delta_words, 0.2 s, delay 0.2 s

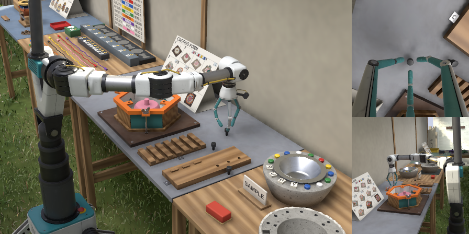R 228 1090 1959, 0 100 0, -84 0 -55, 42, tips 0 -27 200, 24 14 200, -24 13 199. Base. Camera 1138, 0 47 88, 100 1 0

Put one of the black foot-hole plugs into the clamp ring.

R down 18 away 1 tipaway 0i500500500m500500500 B500500500
